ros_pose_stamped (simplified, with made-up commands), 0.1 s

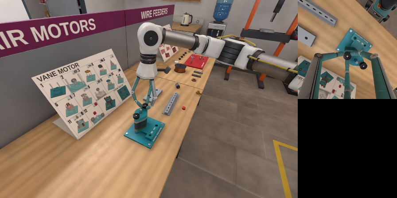R 635 -217 971, 0 6 -100, 0 100 6, 23, tips 0 -18 199, 16 9 199, -16 8 200. Base. Camera 442 228 1377, 29 -74 -61, -92 -40 4
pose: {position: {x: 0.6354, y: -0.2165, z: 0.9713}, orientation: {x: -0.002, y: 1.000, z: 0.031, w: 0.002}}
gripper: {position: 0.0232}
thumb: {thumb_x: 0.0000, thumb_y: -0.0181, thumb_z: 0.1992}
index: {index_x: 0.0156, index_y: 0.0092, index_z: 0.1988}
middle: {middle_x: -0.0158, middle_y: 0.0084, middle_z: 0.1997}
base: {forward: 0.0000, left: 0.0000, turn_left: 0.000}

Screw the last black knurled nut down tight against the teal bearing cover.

pose: {position: {x: 0.6353, y: -0.2162, z: 0.9709}, orientation: {x: 0.340, y: 0.940, z: 0.032, w: -0.009}}
gripper: {position: 0.0086}
thumb: {thumb_x: 0.0000, thumb_y: -0.0136, thumb_z: 0.1975}
index: {index_x: 0.0087, index_y: 0.0081, index_z: 0.1969}
middle: {middle_x: -0.0092, middle_y: 0.0026, middle_z: 0.1973}
base: {forward: 0.0000, left: -0.0001, turn_left: 0.000}
